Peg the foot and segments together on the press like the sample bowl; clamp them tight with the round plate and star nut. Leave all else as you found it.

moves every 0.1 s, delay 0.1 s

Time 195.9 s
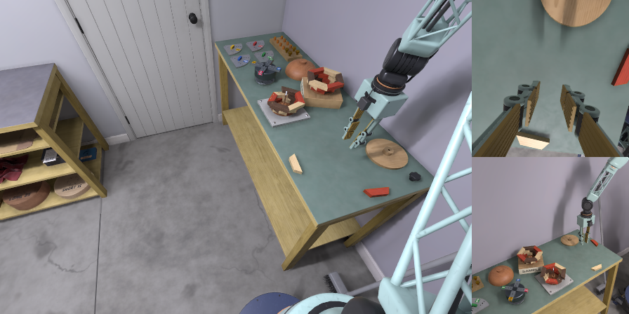C551 R618660400497600502527502404040e596475341

R531521449497506499500
R532526449498506499500
R530527450498506498500
R526527456498505498500
R521525466498504498500
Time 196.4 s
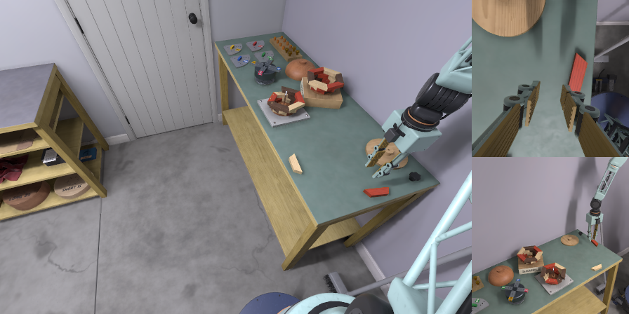C551 R635671372498600501515501401040e613476334

R513517479499503499500
R506510489499502499500
hold
hold
hold
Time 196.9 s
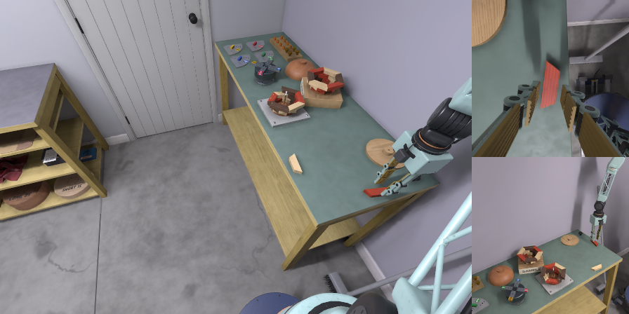C551 R641679361499600501510501401040e622481333

hold
R501502500
R502504500
R501509500
R500514500
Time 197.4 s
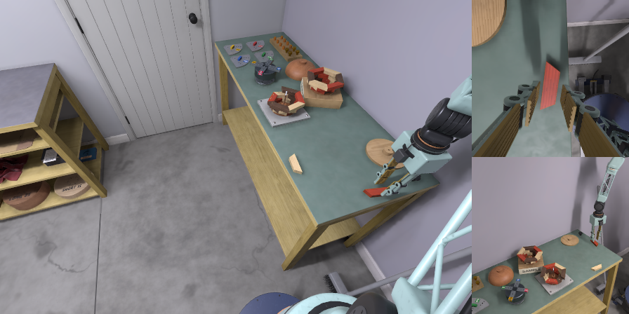C551 R642680361500600500511500401040e623482335

R500517500
R500515500
R500510500
R500505500500500500480
hold
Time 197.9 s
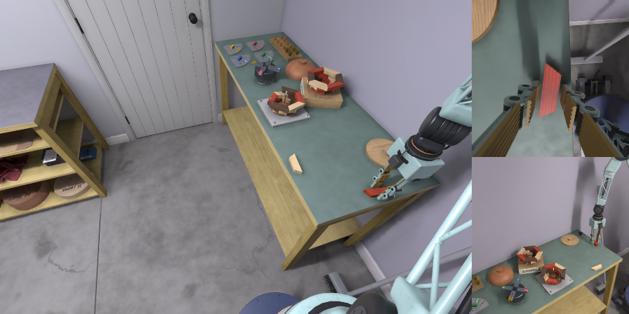C551 R641687361500600500510500401040e626488339

R500500500
hold
hold
hold
hold
R500497500
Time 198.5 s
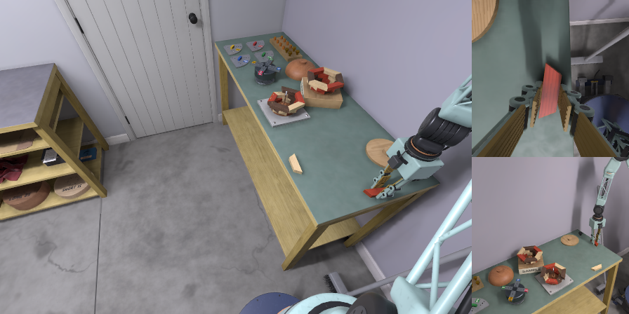C551 R641687361500600500510500401029e626488339

R500492500
R500484500
R499477501
R496473505499498500500
R492472511499496500500
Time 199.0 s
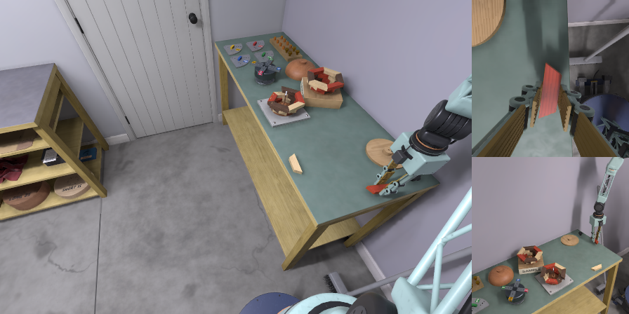C551 R641679361500600500511500401029e623483335

R483473523499492500500
R474474533500488500500
R467475542500486500500
R464477547500484501500
R463484549501484502500
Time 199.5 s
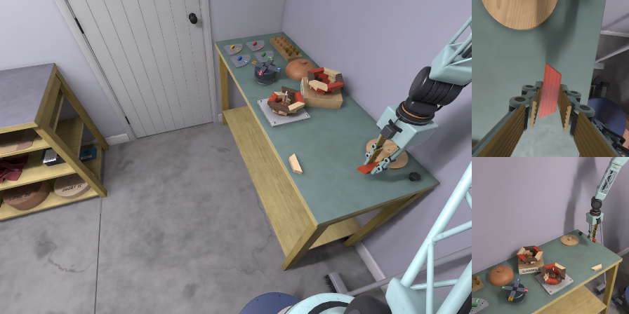C551 R628664378502600499531498405029e606473334

R462492549501484502500
R462498548502483502500
R462500548502483502500
R462501548502483502500
R462502549502483501500
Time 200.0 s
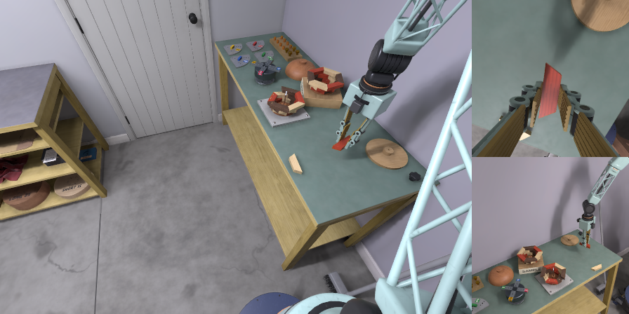C551 R605660407501600498562498422029e586477347

R463502549502484501500
R463501549502484502500
R463502549502483502500
R462502549502483502500
R462502550502484501500
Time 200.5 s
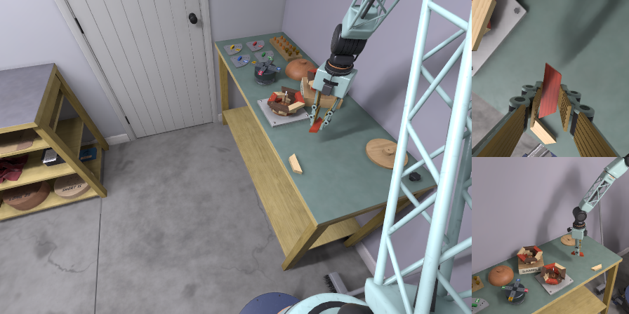C551 R587661432501600498582498443029e575485358

R463502548502484501500
R463502549503483501500
R463502549503483501500
R463502548502483501500
R463502549502483502500
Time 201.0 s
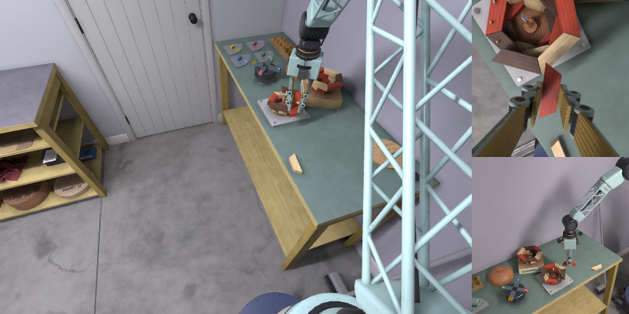C551 R566661458501600498596498471029e562497370

R463502549502484502500
R464502547502484501500
R469505541503486501500
R475508533503489501500
R485509521503493501500
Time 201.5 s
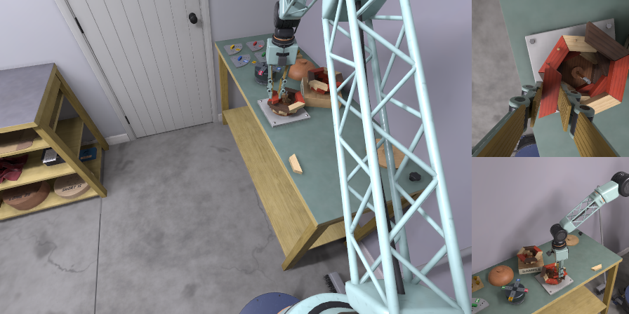C551 R547662482501600497600499500029e550516382

R493508511502497501500
R499505504
hold
hold
hold
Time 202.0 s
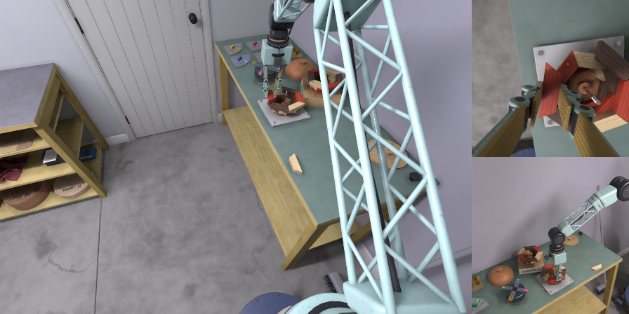C551 R544664487500600499600500505029e548522385

R501502500500499500500
R502505500501498500500
R503508500
R503510500
R502510500
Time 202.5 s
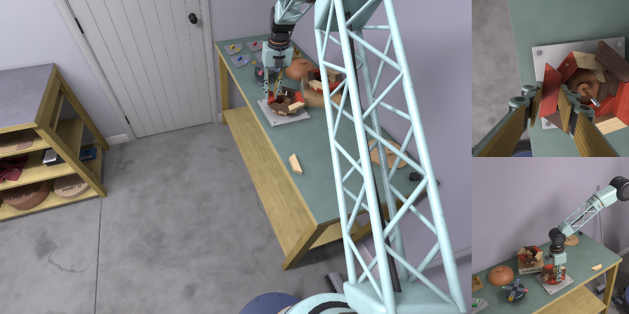C551 R545667487500600500600500507029e548523385

R500508500
R500506500
R500507500
R500509500
R500509500
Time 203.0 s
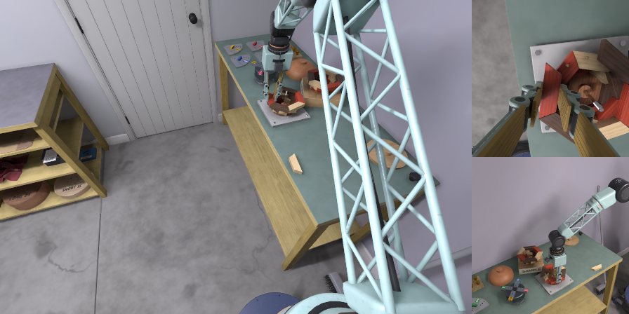C551 R545671487500600500600500507029e548525387

R500511500
R500514500
hold
R501514500
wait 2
R500507500
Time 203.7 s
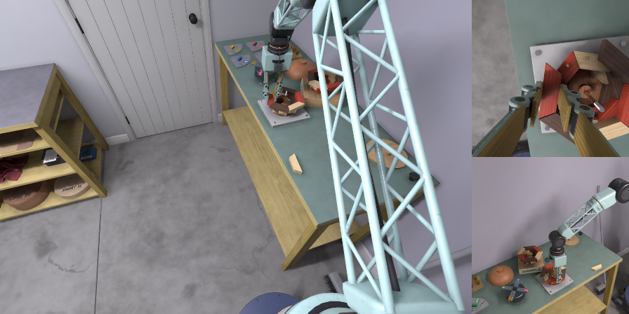C551 R545671487501600500600499507029e548525387

R500502500500500501510
R500501500500500501505
R500501500500500500500
hold
R500500500
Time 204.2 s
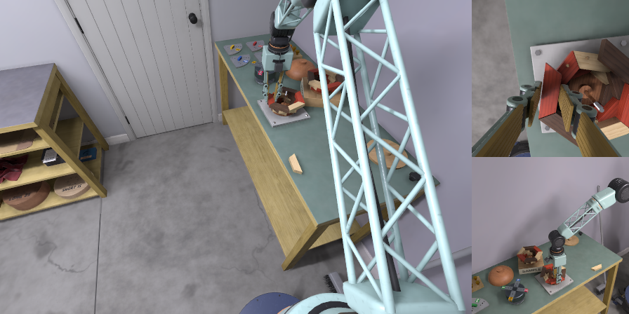C551 R545671487500600500600500507034e549524386

R500496500
R500493500
R500487499
R500481499
R501478494
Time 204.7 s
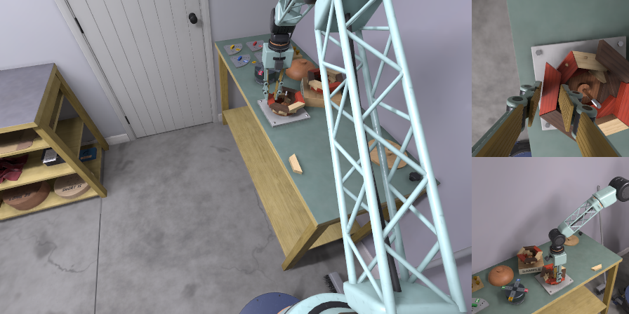C551 R545665487500600500600500507034e548521385

R503481486
R507488472499499500500
R509494459499498500506
R511498448
R513499442499498500500
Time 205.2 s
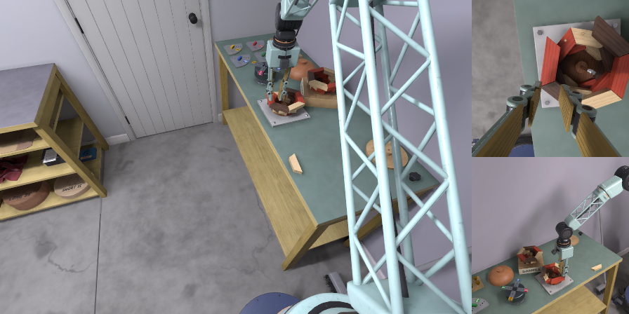C551 R548660472500600501600500508034e550508377

R514499439
R513499439498498500500
R513502439497498500500
R513505439497498500500
R513513440497498500500
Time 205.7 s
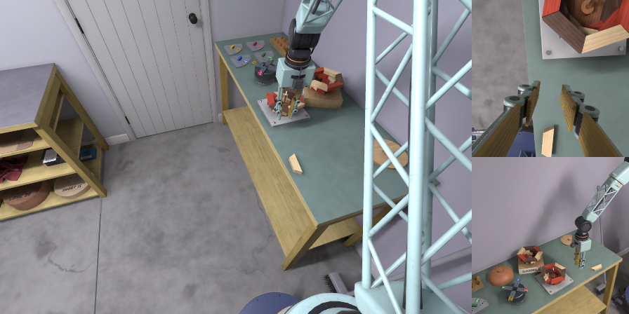C551 R555660439500600502599500512040e554487362

R514521439497498500500
R514526440497498500500
R513527442497498499500
R511526449497498499500
R509524460
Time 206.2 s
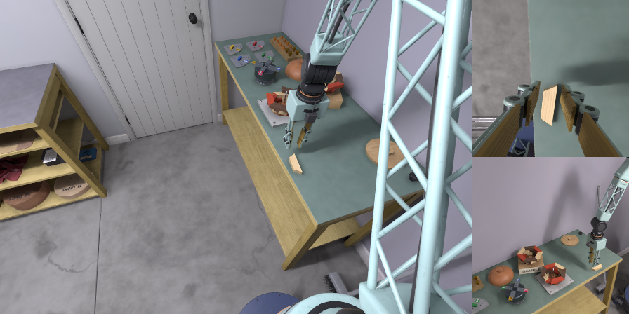C551 R562672406500600502599500516040e559480355

R505517475498499500500
R502509487
R501504496
hold
hold
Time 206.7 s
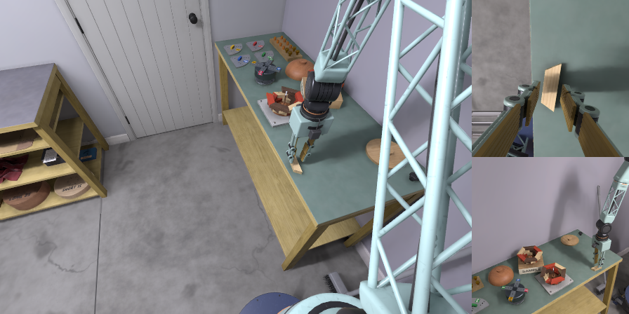C551 R564679396500600501598500517040e562482357

hold
R500501500
R500504499
R500509499
R500514500
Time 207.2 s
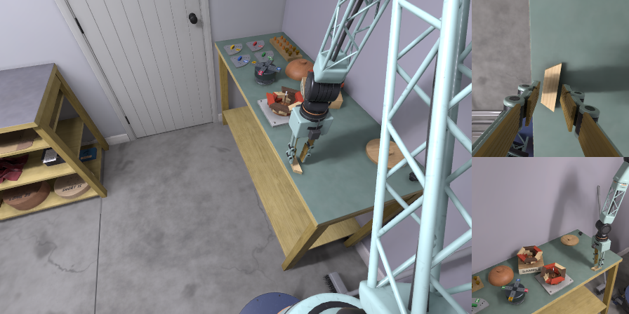C551 R564680396500600500599500517040e562483358

R500515501
R500514500
R500510500
R500505500500500500480
hold
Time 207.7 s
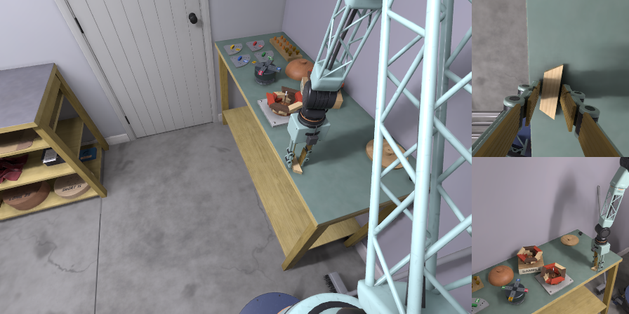C551 R564687396500600500599500517040e562489363

R500501500
hold
hold
hold
R500500500
R500497500
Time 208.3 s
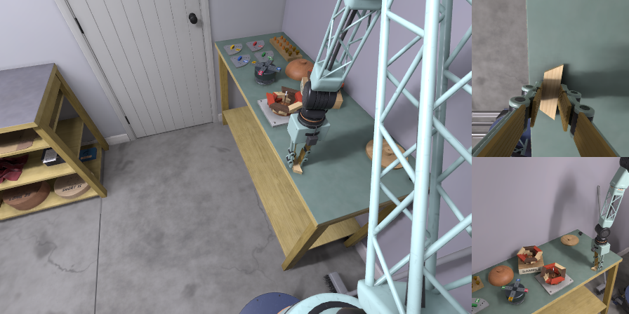C551 R564687396500600500599500517029e562489363

R500492500
R500482500
R500475502
R499471506500497500500
R498472514500493500500
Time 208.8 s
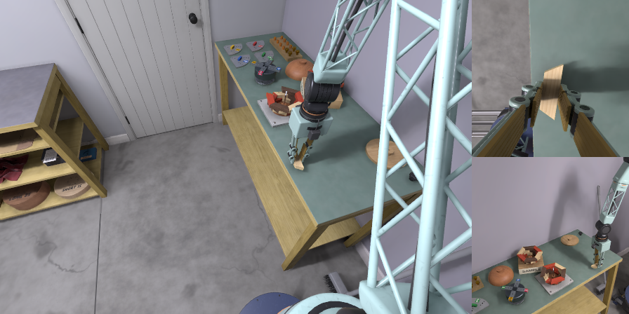C551 R564677397500600501598500519029e562481356

R497471527499486500500
R496471541499479500500
R494473552499473500500
R493473559501470500500
R493473561502469500500
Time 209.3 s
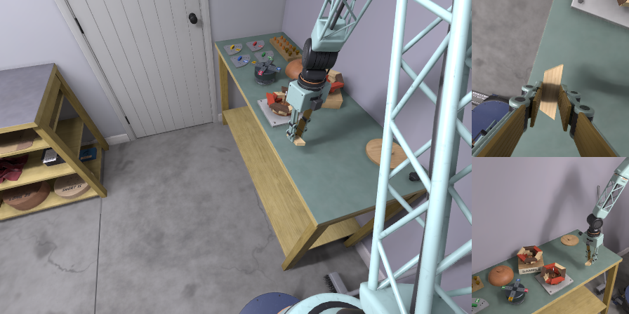C551 R562661420500600498582501558029e559479354

R494472561502468500500
R494474561502468501500
R493478561502469501500
R493487562502469501500
R493495562503468500500
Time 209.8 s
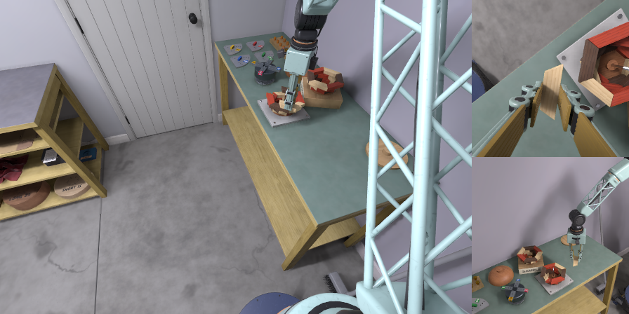C551 R558647453500600497534503594029e556489364

R494502561503468500500
R494504561503469501500
R494510562503469501500
R494517560503469501500
R494523555504472500500
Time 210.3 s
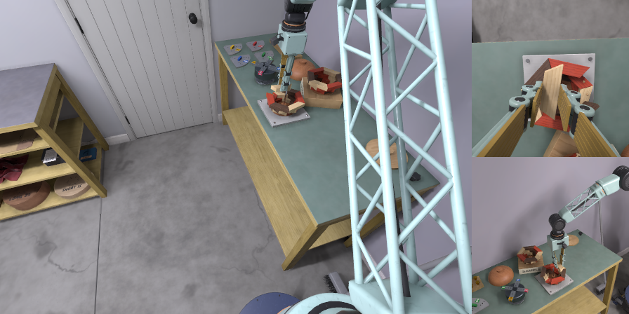C551 R555650486500600496474504596029e554516382

R494526549504475500500
R495527538504481501500
R497528526503487501500
R499521514503493500500
R500512506
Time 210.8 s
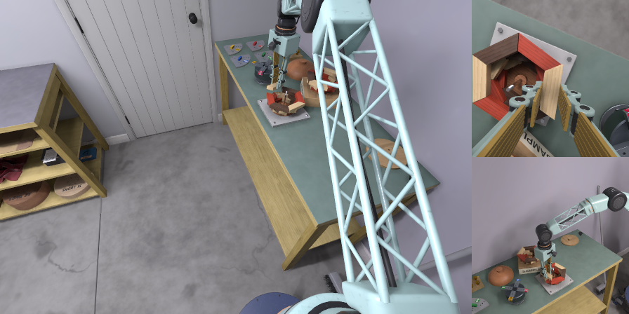C551 R553663504500600498445502584029e553541393

R500505501
hold
hold
hold
R500503499499499501500
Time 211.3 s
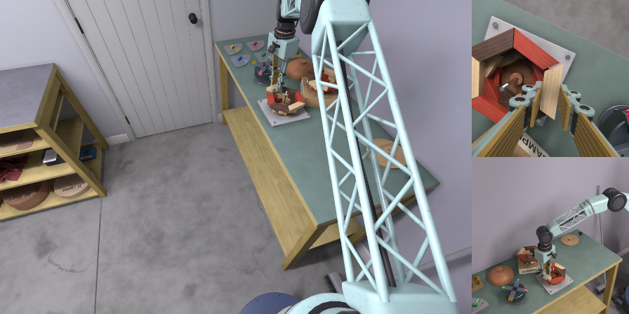C551 R553664504500600500445500584029e553540393

R501506499
R502510499
R501511498
R501510498
R501507499
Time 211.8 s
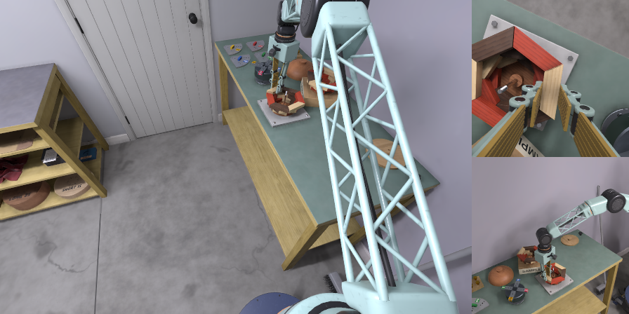C551 R553669504499600499444500583029e554542394

R500506500
R500507500
R500510499
R500511499
R500512499
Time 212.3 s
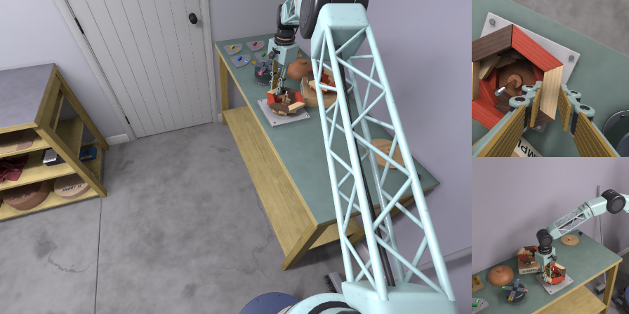C551 R553670504500600500444500583029e554543394

R500514499
R500515499
hold
hold
R500507499
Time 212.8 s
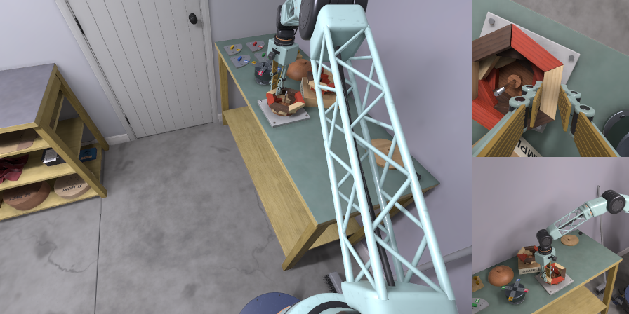C551 R553671504500600500444500583029e553544395

R500502499500500501510
R500501499500500501505
hold
hold
R500498500
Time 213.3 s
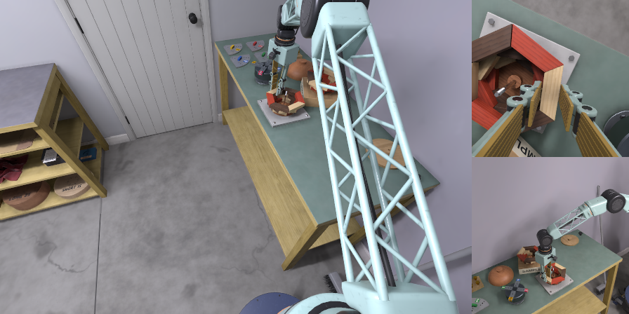C551 R553671503499600500444500583034e554543394

R500493500
R500486500500500500516
R501471500
R504458498
R512457491
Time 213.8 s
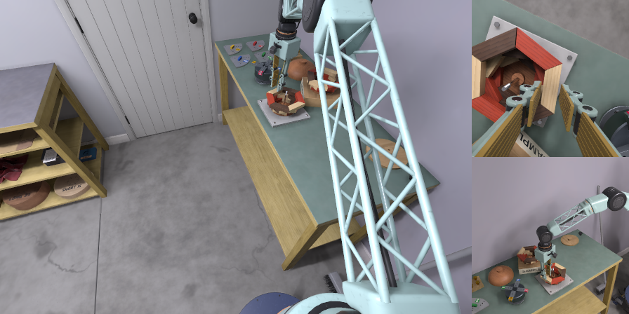C551 R554659503499600500444500583047e554536391

R521467483499500500500
R533482474
R542493468
R546499465
R547499464499501500500
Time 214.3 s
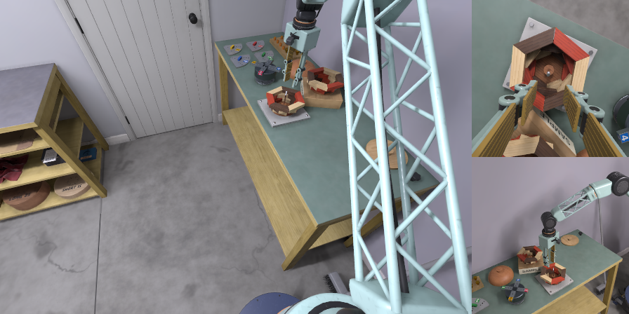C551 R570650491499600500444499583050e562519384

R548499463
R548500463
R548500464
R547499464
R547499463
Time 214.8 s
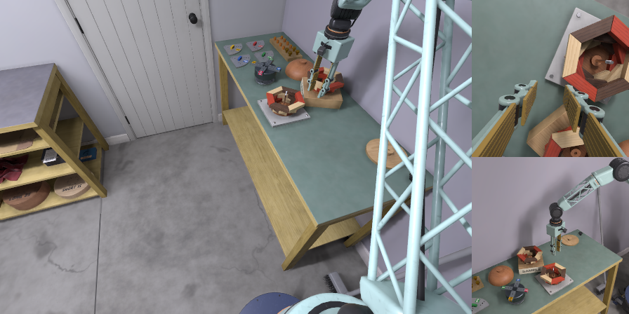C551 R596649470499600501445498583050e577504372

R547500463498501499500
R548500464
R548501464
R548503464
R547508464
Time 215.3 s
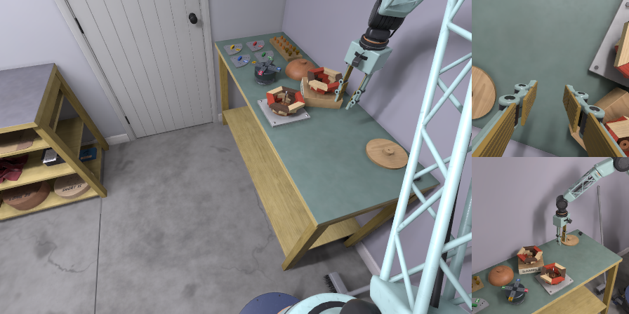C551 R625650448499600501446499584050e596493360

R547518463
R547525464499501499500
R547529464
R548529463
R547529463
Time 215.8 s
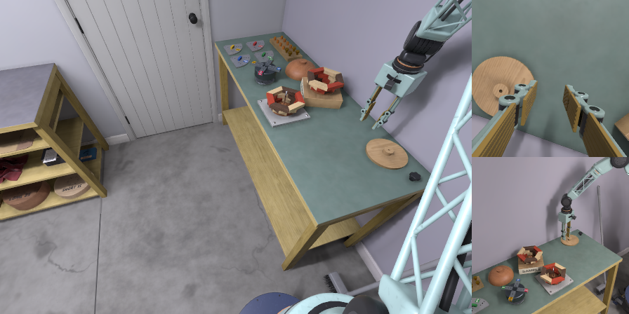C551 R652663428498600500446499584050e614495353

R546529465
R540528470
R531526476499501498500
R519518485
R509509492
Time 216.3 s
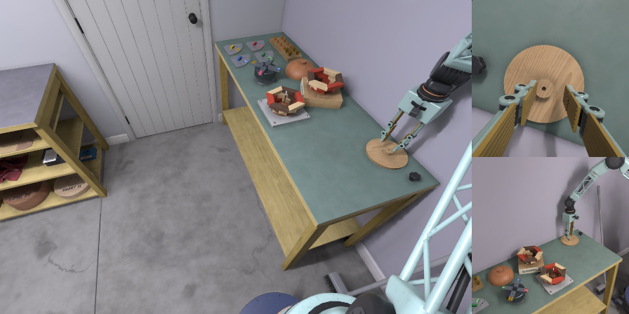C551 R671677413498600500447499585050e629502350

R503504498
hold
hold
hold
R499501500
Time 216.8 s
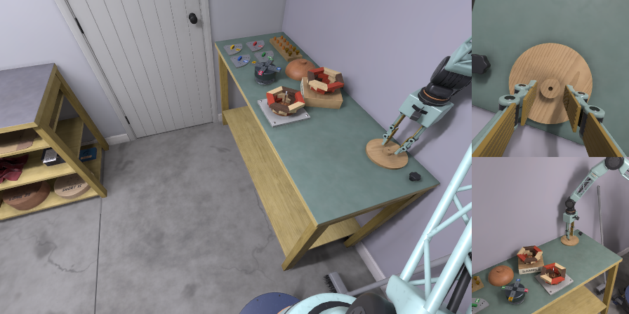C551 R672678412500600499447500585050e630503350

R499503500
R500507500
R500511500
R500513500
R500512500
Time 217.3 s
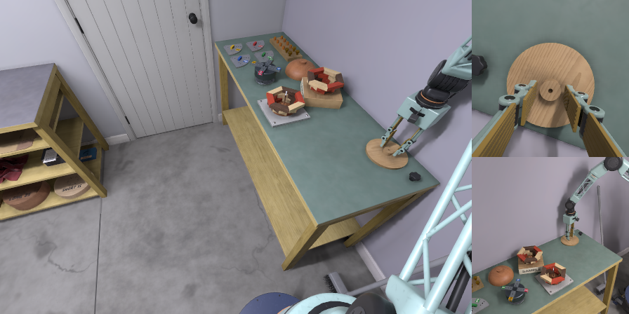C551 R672682412500600499447501585050e630505352

R500509500
R500505500501500500460
R500502500501500500460
R500500500500500500460
R500500500500500500460
